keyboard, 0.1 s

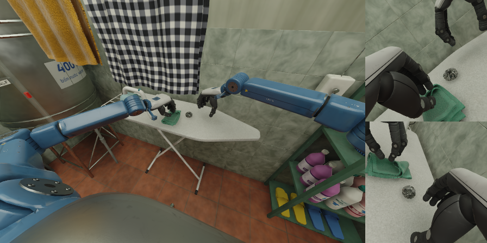R 151 474 663, -7 99 8, -57 -11 82, 80, tips 21 16 177, 30 117 178, 6 117 178, -18 118 173, -39 121 155. L -79 500 671, 30 88 36, -56 47 -68, 14, tips 21 -49 176, 30 -84 178, 6 -84 178, -18 -85 173, -39 -88 155. Camera 1459, 0 66 76, 100 0 0

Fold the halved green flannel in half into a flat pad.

L> a1 f3 w1 k1 q2 j2
